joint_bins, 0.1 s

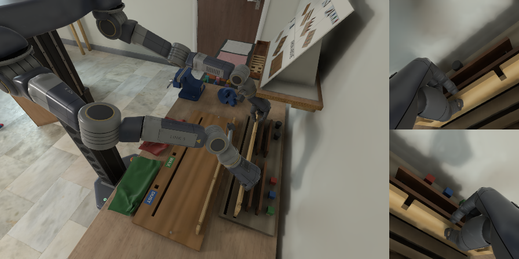R joints 6 79 -102 27 73 -40 34, 762 -121 98, 5 0 -100, 100 -1 5, 0, tips 16 38 124, 17 56 126, 7 45 63, -10 43 55, -22 42 51. L joints 13 67 -50 29 37 -48 12, 764 212 99, 5 0 -100, -100 0 -5, 0, tips 15 -38 124, 16 -56 125, 7 -45 63, -11 -43 56, -22 -42 51. Torso joints 692. Base. Camera 700 -485 720, -23 64 -74, 94 35 1

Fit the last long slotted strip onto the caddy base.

134 132 126 139 125 125 134 0 128 128 128 128 128 128 128 128 128 128 128 128 128 128 128 132 129 119 136 132 124 134 1 128 128 128 128 128 128 128 128 128 128 128 128 128 128 128 128 128 128 128
